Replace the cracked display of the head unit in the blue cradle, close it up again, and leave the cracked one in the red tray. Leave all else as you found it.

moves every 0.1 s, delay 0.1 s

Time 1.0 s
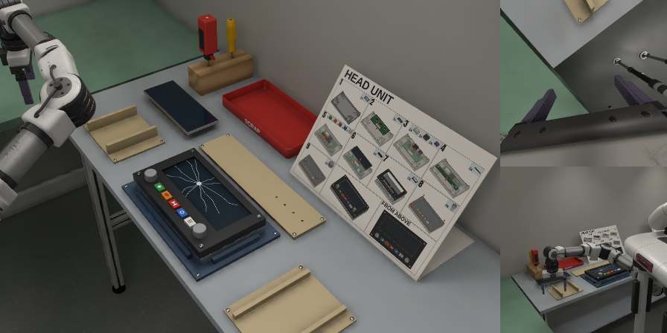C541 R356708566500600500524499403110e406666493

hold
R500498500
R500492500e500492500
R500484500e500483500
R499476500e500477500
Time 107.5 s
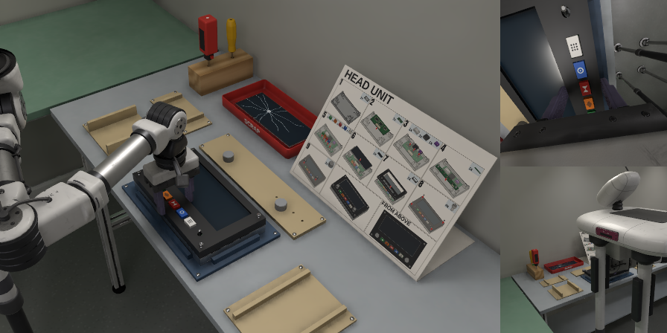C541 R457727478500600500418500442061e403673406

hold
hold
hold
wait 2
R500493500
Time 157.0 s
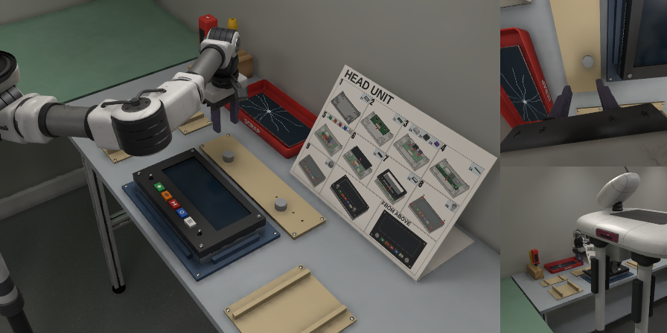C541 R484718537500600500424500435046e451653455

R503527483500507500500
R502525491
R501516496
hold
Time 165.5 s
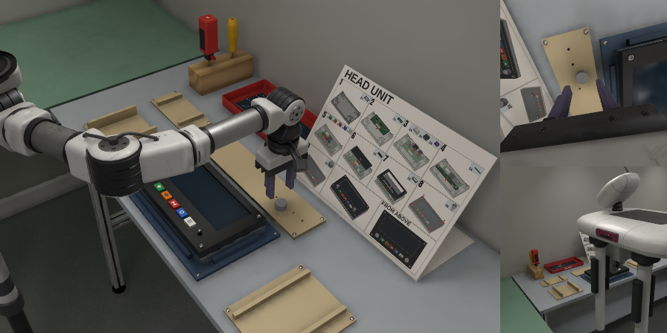C541 R517727487500600500419499442046e442662437

R501505500
hold
hold
R500514500
R501525500500500500460
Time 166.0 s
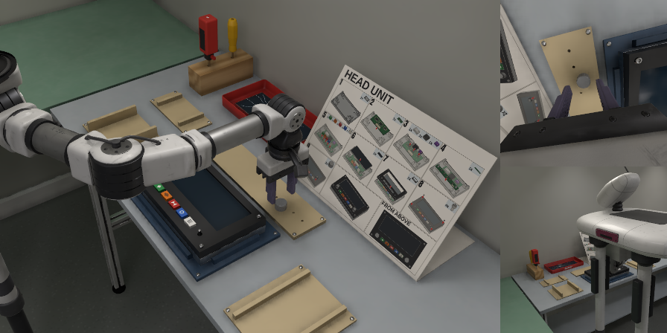C541 R517729487500600499419500442046e442664437

R501521500500500500460
R501507500500500499460
R499500500500500499461
hold
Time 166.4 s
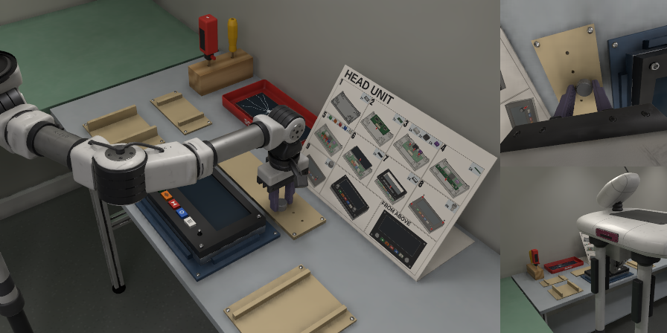C541 R517735487501600499419500442028e442666437

R500500500
hold
hold
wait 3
R500484500
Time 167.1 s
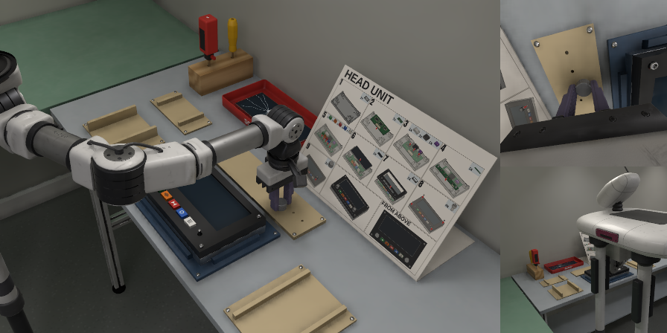C541 R517735487501600499419500442027e442666437

R499468499
R494456495
R486455489
R475463480
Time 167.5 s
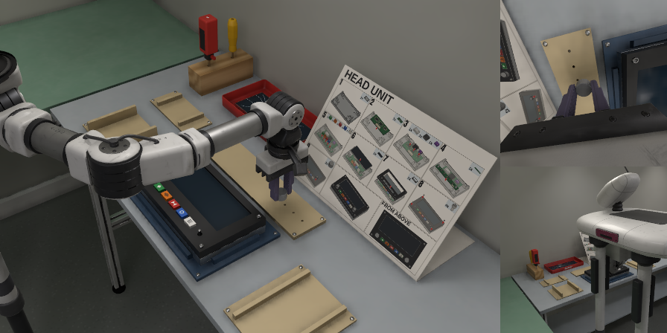C541 R516725486501600499419501442027e441661436

R465477473
R458490467
R456496465
R455500465
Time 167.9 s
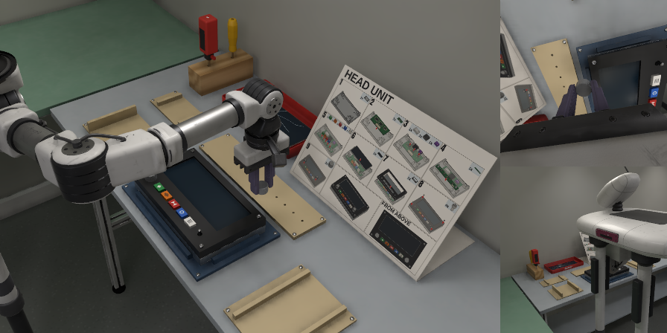C541 R501713474502600499419501442027e424653420

R455501465
R456502466
R459502468
R467504474
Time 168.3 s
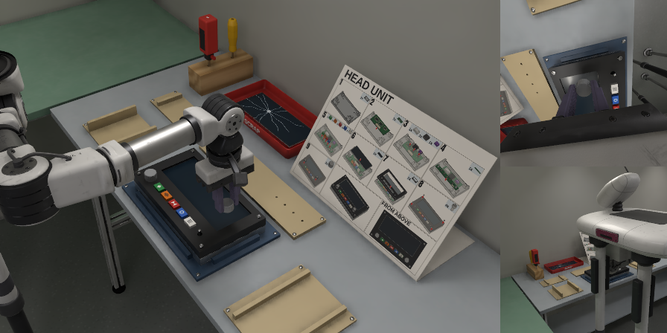C541 R484713462502600500419501442027e410653411

R476505481
R487504490500500501500
R496502496
hold
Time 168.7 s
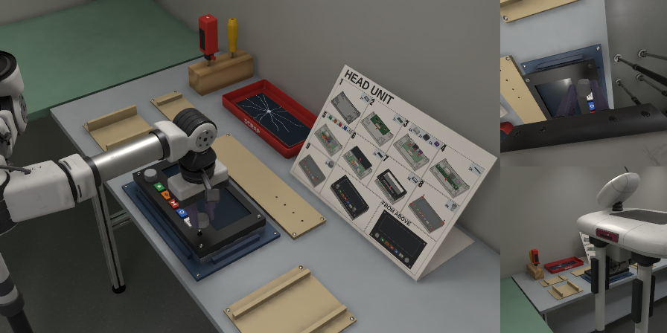C541 R474715454501600500419501442027e397653406

hold
R497511502
R495521504
R496522504e501514498
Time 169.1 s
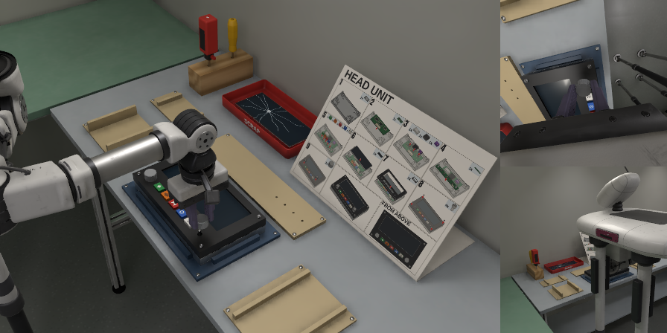C541 R473718454501600500419500442027e397655405

R499516501
R500513500
R500512500
R500509500
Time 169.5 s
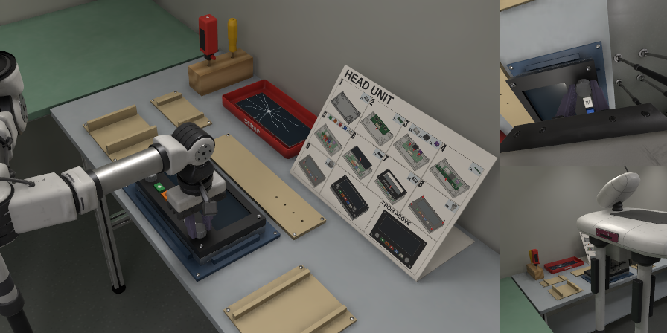C541 R472723455501600500419500442027e398658405

hold
hold
hold
R500504500
R500501500
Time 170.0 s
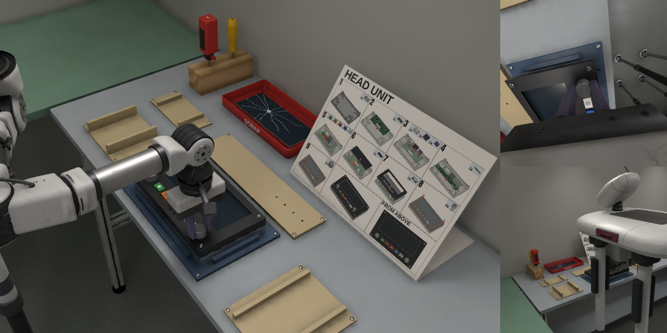C541 R472724455501600500419501442027e398659405

R500499500
R500498500
hold
hold
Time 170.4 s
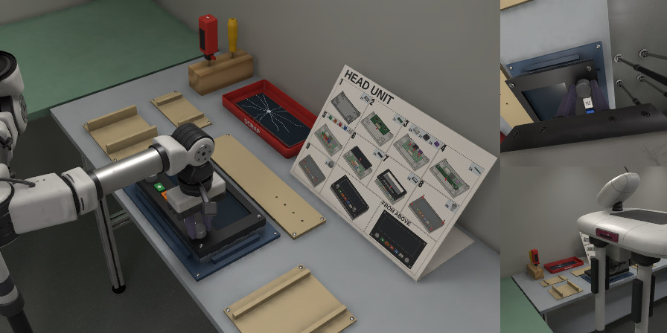C541 R472724455501600499419500442027e398658405

R500498500500500500519
hold
hold
hold
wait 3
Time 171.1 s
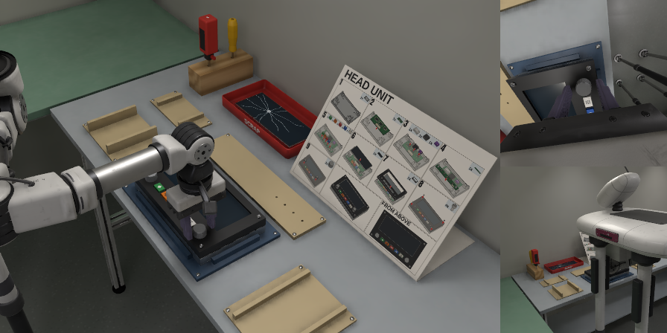C541 R472723455501600499419500442046e398658405

hold
R500491500
R500479502500500500540
R500466508500500500540
R500460517500500501540
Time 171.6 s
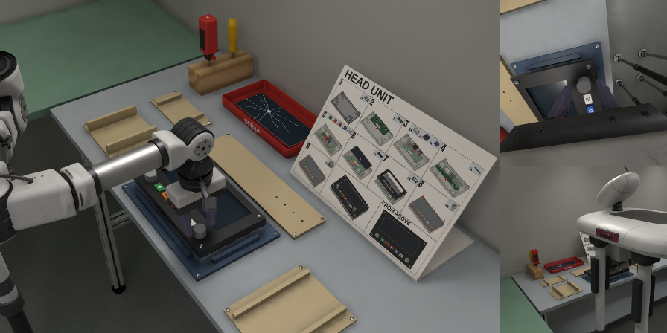C541 R472719455501600499419500442046e397656405

R501461529500500501540
R502467539501500500540
R502473545501500500540
R501478545500500500537
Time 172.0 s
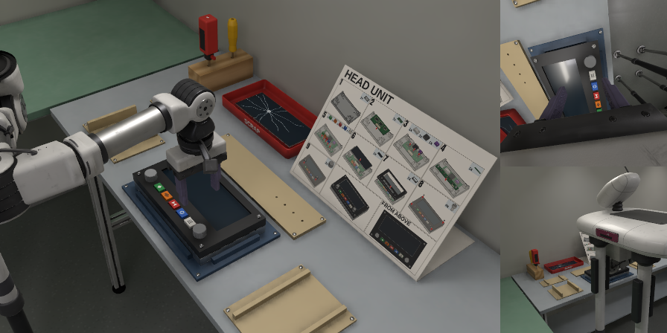C541 R473704466500600500419500442073e403648409

R501483538
R501487529
R500493515
R500498505
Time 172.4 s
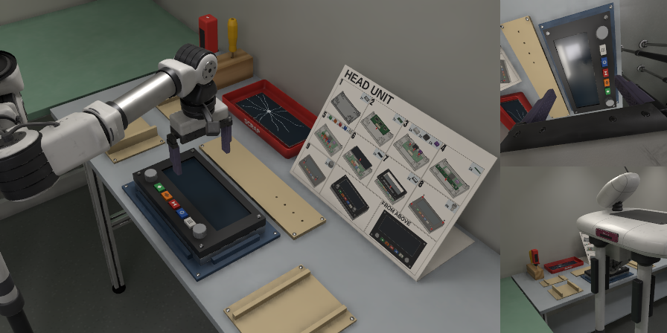C541 R474696482501600499419500442110e413642416

R500500500
hold
hold
hold
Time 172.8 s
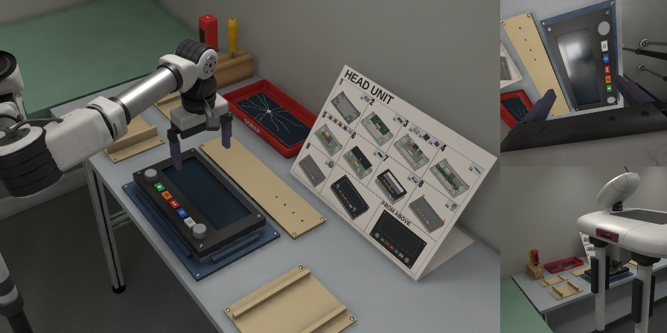C541 R474695483500600500419500442110e413642416

hold
hold
hold
hold
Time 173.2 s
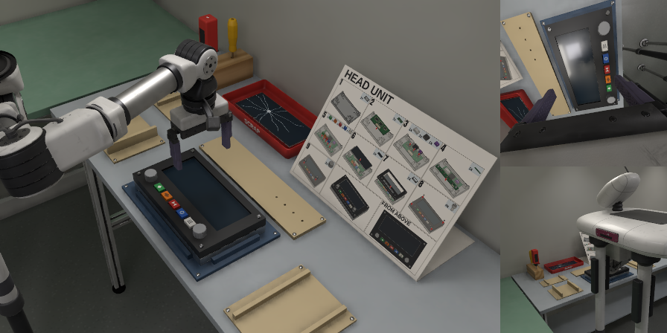C541 R474695483500600500419500442110e413642416

done
